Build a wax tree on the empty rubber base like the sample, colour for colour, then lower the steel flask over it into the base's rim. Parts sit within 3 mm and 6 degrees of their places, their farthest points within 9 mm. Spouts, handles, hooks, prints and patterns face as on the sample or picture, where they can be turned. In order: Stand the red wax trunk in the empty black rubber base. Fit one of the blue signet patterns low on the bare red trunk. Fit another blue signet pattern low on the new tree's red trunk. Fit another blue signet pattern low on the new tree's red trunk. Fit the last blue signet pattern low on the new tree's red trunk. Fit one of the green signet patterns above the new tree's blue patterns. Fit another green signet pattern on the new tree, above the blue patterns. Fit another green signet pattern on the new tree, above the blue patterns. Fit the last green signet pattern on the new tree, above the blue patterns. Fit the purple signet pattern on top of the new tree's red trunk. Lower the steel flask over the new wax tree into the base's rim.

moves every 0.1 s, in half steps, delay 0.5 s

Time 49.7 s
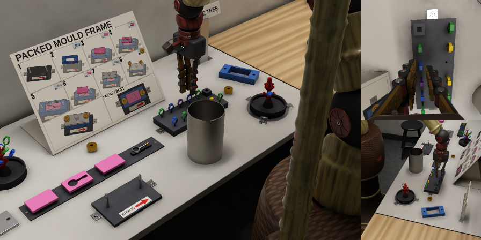C536 R504714588500600499565499424018e542579513

R504516498
R504516500500500500492
R502512498
R502506498
hold
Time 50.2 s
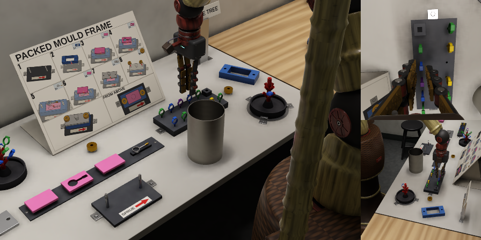C536 R504715588500600500565500424018e541579514

hold
R502496500502500502490
hold
R502496498500500500500
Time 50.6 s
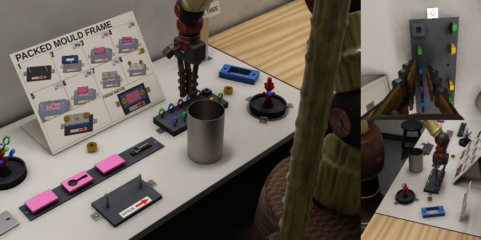C536 R504719588500600499565499424018e541582515

hold
hold
hold
hold
